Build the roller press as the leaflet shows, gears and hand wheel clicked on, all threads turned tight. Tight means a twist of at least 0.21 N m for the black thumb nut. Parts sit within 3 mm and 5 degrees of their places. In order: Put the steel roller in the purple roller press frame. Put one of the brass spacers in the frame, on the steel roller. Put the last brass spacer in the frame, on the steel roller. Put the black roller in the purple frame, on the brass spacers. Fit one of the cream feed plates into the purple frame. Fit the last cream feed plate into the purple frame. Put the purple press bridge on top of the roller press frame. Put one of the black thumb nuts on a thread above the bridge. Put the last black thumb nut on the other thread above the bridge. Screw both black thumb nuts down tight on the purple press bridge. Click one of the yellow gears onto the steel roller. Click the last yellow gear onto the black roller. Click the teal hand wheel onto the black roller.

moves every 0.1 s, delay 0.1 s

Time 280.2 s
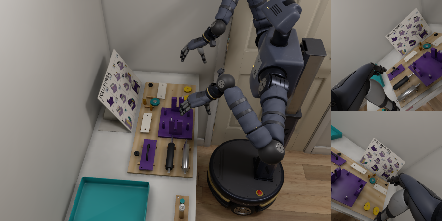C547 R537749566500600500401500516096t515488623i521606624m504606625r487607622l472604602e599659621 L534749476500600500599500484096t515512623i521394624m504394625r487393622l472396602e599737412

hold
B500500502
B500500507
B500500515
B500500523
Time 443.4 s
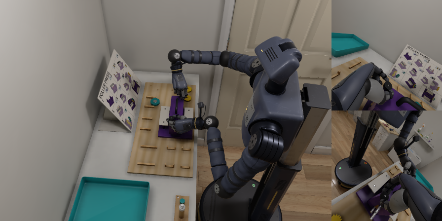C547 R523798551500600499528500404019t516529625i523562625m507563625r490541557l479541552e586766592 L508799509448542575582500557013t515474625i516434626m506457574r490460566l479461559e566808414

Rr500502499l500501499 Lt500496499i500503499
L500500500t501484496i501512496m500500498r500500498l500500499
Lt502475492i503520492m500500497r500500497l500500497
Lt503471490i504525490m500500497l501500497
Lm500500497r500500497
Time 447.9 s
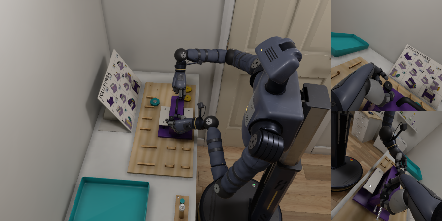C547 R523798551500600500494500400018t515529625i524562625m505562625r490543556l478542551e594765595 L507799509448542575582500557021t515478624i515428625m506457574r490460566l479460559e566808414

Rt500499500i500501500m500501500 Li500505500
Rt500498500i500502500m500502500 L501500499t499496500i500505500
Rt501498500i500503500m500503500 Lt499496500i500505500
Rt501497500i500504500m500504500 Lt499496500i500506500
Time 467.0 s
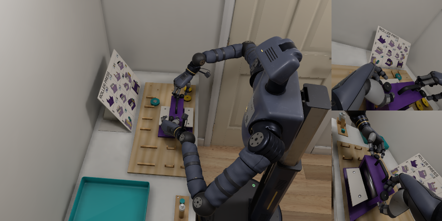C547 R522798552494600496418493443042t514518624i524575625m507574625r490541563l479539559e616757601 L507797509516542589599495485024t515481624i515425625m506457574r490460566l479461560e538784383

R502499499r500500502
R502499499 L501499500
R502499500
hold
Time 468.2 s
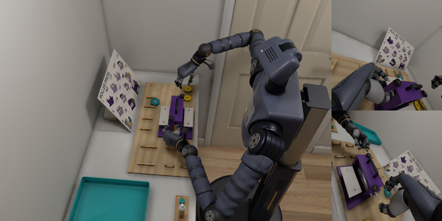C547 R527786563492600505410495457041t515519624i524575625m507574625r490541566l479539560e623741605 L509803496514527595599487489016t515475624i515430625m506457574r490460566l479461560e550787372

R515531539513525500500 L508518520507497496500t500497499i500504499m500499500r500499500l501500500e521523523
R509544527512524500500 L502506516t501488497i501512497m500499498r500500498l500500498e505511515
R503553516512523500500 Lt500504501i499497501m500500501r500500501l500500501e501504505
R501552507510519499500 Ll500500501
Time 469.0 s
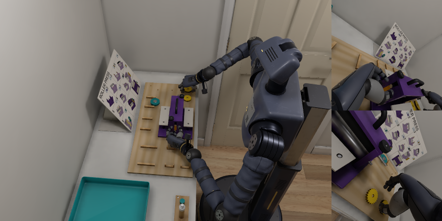C547 R533817580502594534400500507041t515519624i524575625m507574625r490541566l479539560e624751603 L512810502511517598598483492013t515473624i515434625m506456574r490460566l479461560e562799380

R500506499500501500500
R500503500
R500501500 L500500500
hold
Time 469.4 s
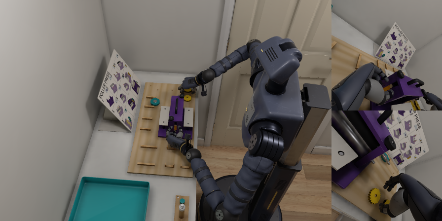C547 R533820580503594534400500509041t515519624i524575625m507574625r490541566l479539560e624755602 L512810502511517598598483492013t515473624i515433625m506456574r490460566l479461560e562799380

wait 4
R500499499 L500500499
hold
hold
hold
Rt500499500i500501500m500499500
Rt500493501i498509502m499491496
Rt500482501i495520501m498476480
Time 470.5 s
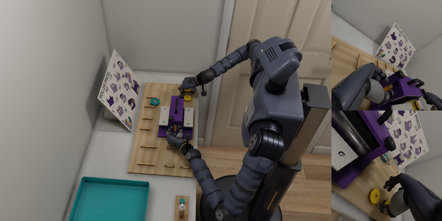C547 R533820580503594534400500509041t515519624i524575625m507574625r490541566l479539560e624755602 L512810502511517598598483492013t515473624i515433625m506456574r490460566l479461560e562799380

Rt500474499i493526498m499471460
Rt501476498i494520497m501481460
Rt500485497i496511497m501494476
Rm501498491
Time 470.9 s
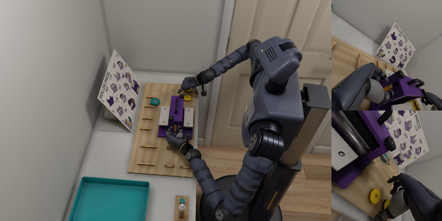C547 R533820580503594534400500509065t515494624i517602625m505544586r490541566l479539560e624755602 L512810502511517598598483492013t515473624i515433625m506456574r490460566l479461560e562799380

Rt500499500m500500495
hold
Rt500508502i500492502
R500502500t500517502i500482502
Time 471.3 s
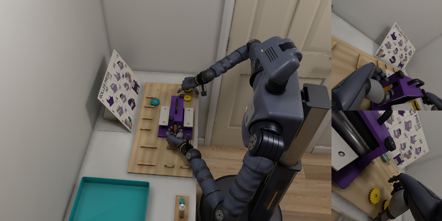C547 R533820580503594534400500509072t515488623i515606623m506543575r490541566l479539560e624755602 L512810502511517598598483492013t515473624i515433625m506456574r490460566l479461560e562799380

R500505500t500515501i500483501
R500506500t500510500i500488500
R500506500t500507499
R500506500
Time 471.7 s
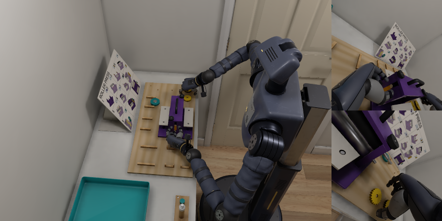C547 R533822580503594534400500509045t515505625i515586625m506543575r490541566l479539560e624756601 L512810502511517598598483492013t515473624i515433625m506456574r490460566l479461560e562799380

R500506500t500502500i500496500
R500506500t500509500i500489500m501500497r500500498l500500498
R500506499t500501500i500501500m501500500r500499500l501500500
R500507499t500499500i500504500r500500501l500500501
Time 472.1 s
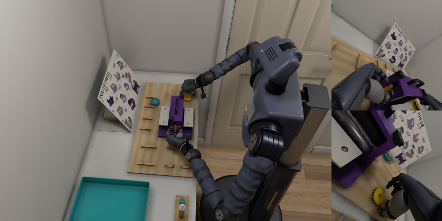C547 R533825580503594534400500509034t515512624i515578626m506543573r490540565l478539559e624757601 L512810502511517598598483492013t515473624i515433625m506456574r490460566l479461560e562799380

R500510500t500501500i500496500m500500501l500500501
R500513500t500504500i500495500
R500514500t500505500i500495500
R500510500t500505500i500495500
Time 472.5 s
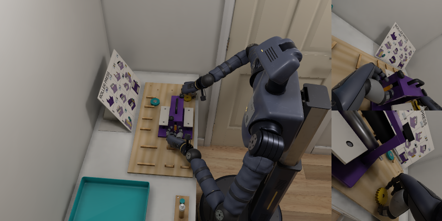C547 R533829580503594534400500509033t515513624i515577626m507543574r490540566l478539560e624760599 L512810502511517598598483492013t515473624i515433625m506456574r490460566l479461560e562799380

Rt500504500i500495500
Rt500504500i500494500
Ri500496499
Rt501513498i502486497m500500498r500500498l501500498
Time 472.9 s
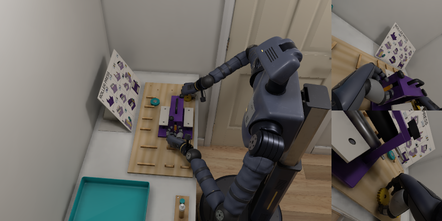C547 R533831580503594534400500509029t515515625i515575626m506543574r490540566l478539560e624762599 L512810502511517598598483492013t515473624i515433625m506456574r490460566l479461560e562799380

Rt502523495i503478494m500500497r500500497
R501501500t503527494i504475493m500500497r500500497l501500497
R501494500499500500500t503527494i503474493m500500497r500500497
R500487500497500500500m500500497r500500497l501500497
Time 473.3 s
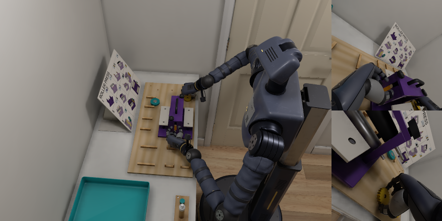C547 R533831580503594534400500509026t514518624i515573625m507543571r490540564l479539557e624762599 L512810502511517598598483492013t515473624i515433625m506456574r490460566l479461560e563799380

R498482501488501499500m500500497r500500497
R496480501478502499500t502524495i503477494m500500497r500500497l500500498
R492484501471503499500t502525494i504476493m500500497r500500497l500500498
R488489500468503499500t502527494i504474493m500500497l500501498
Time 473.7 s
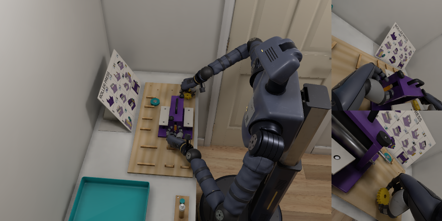C547 R532824579505599511401504511026t515517624i514573625m507543567r490540560l479539554e625753602 L512810502511517598598483492013t515473624i515433625m506456574r490460566l479461560e562799380

R485494499467504499500m500500497r500501498l500501498
R485497499468504500500m500501498e496510498
R486500498467504501500t502523495i503478494m500501498r499501499l500501499e497524494
R488502496466504501500t502515497i503486497r499501499e495534490
